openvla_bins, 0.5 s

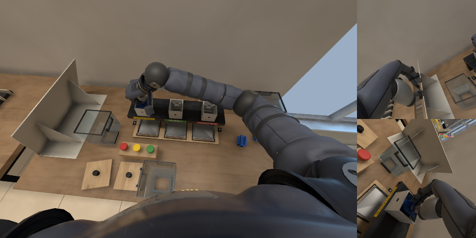R -163 -78 580, 3 21 98, -100 -5 4, 0, tips 15 42 124, 24 53 125, 6 54 125, -10 43 57, -21 38 54. L -460 -60 304, 0 29 96, -1 96 -29, 16, tips 15 -31 124, 24 -62 125, 7 -62 125, -9 -40 66, -21 -39 60. Base. Camera 1404, 0 -52 -85

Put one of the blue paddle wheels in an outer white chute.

128 134 138 128 128 128 0 128 128 128 128 128 128 128 128 128 128 128 128 128 128 128 128 128 128 128 128 128 43 128 128 128 128 128 128 128 128 128 128 128 128 128 128 128 128 128 128
